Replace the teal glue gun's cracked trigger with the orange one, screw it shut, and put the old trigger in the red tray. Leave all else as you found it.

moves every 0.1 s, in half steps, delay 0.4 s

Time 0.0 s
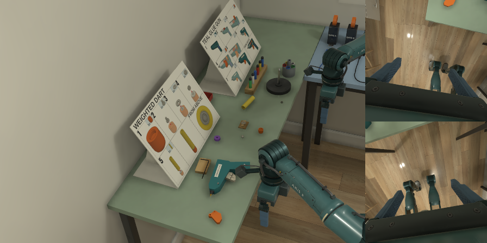C541 R597762551499600500545501589110e657719595 L533761451500600500545500589110e578721392

hold
B502499504
B508496514
B517492527
B527488541
B535485553
B540482563
B544481570
B548480575
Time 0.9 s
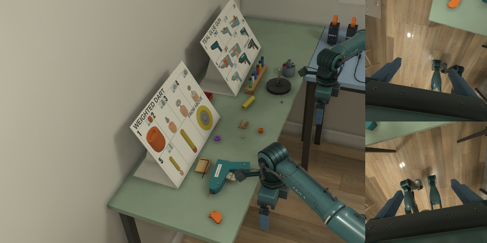C541 R590762551499600500540501592110e651719597 L531761447500600500541500591110e579721391

B550480577
B549480576
B546481573
B542482567
B537484558
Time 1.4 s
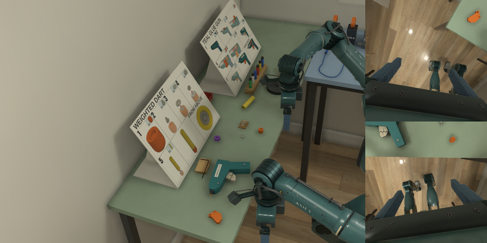C541 R558762547499600499517501599110e608719606 L526761432500600500517500599110e586721389

B530487548
B523490536
B514494522
B505497509
hold
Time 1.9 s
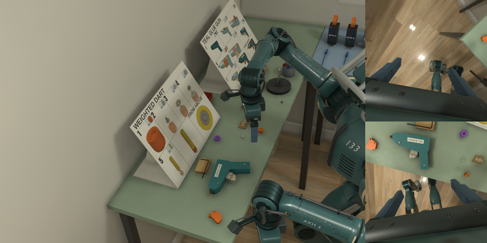C541 R527762535500600499492501600110e559719605 L524761416500600500493500600110e593721389

hold
hold
hold
hold
R500502500500508500460
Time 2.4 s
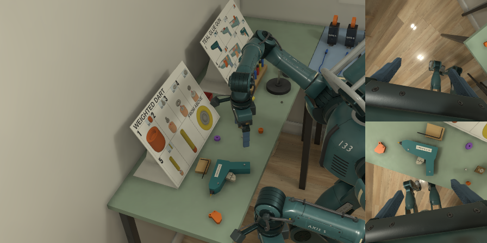C541 R521762531499600499487501599110e546719602 L525761412500600500487500599110e595721389

R493512495500542500460
R487522490500580500460
R483526488500602500460e503484485
R481526489500606500460e505480483
R481526489500606500460e505482483
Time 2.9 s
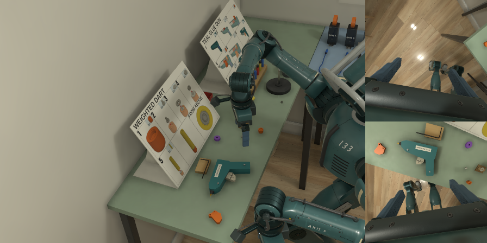C541 R521762531499600499492501600100e546719602 L524761412500600500487500599110e595721389

R483526488500606500460e501484482
R483526488500606500460e501486482
R483526488498606501467e502484480
R481528489501608502500e502484478
R484526490501606502500e503484475
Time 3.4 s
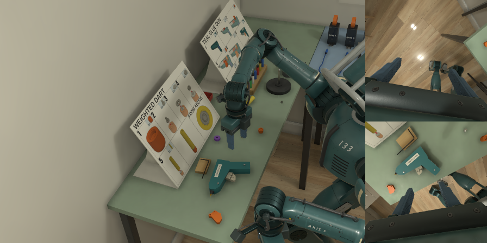C541 R516769528500600500574500567055e546715598 L524761412500600500487500599110e595721389

R484526490500606500500e502484473
R483526488498606501500e503484472
R483526488500606500500e501484469
R483528488500606500500e491500476
R483526488501606502500e488508482
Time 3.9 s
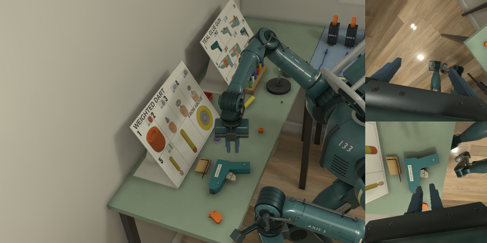C541 R512776525500600500597500477017e546711592 L524761412500600500487500599110e595721389

R481528489501606502500e485514484
R483526488500606500500e483514485
R483528488500606500500e482516487
R483528488501606502500e483518488
R484528490501606502500e483520488
